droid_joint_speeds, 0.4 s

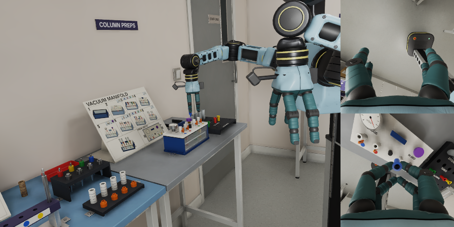R joints 111 52 -110 101 -78 85 -43, 480 -235 174, -1 -1 -100, -1 -100 1, 8, tips 18 -12 130, 19 12 131, -19 5 129, -19 -6 128. L joints 111 104 -82 127 -76 116 -64, 291 417 265, 0 0 -100, 0 -100 0, 112, tips 19 66 131, 19 -66 131, -19 -66 131, -19 66 131. Torso joints 731. Base. Camera 510 972 451, 7 -97 -23, -99 -5 -9

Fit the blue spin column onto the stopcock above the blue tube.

[-0.15, -0.63, 0.03, -0.56, 0.10, -0.09, -0.10, 1.00, 0.000, 0.000, 0.000, 0.000, 0.000, 0.000, 0.000, 0.000, 0.000, 0.000, 0.000, 0.000, 0.00, 0.00, 0.00, 0.01, 0.00, 0.00, 0.01, 0.00, 0.000, 0.000, 0.000, 0.000, 0.000, 0.000, 0.000, 0.000, 0.000, 0.000, 0.000, 0.000, 0.001, 0.000, 0.000, 0.000]
